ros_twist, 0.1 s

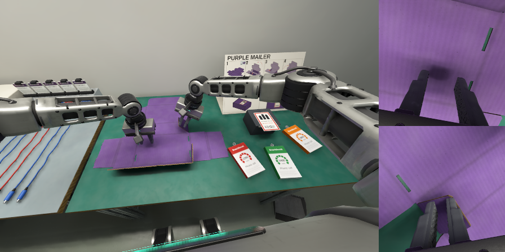R 515 -44 64, 2 32 -95, 38 87 30, 14. L 459 128 39, 1 -1 -100, 7 100 -1, 36. Base. Head -9 50. Camera 116 -13 520, 64 -10 -77, -15 -99 0

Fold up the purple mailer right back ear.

right_twist: {linear: {x: -0.086, y: 0.132, z: -0.014}, angular: {x: -0.71, y: -0.44, z: 0.60}}
right_gripper: {position: 0.053}
left_twist: {linear: {x: -0.066, y: 0.208, z: 0.030}, angular: {x: -0.22, y: -0.19, z: -0.05}}
left_gripper: {position: 0.010}
cmd_vel: {linear: {x: 0.000, y: 0.000}, angular: {z: 0.00}}
head: {pan: 0.00, tilt: 0.00}
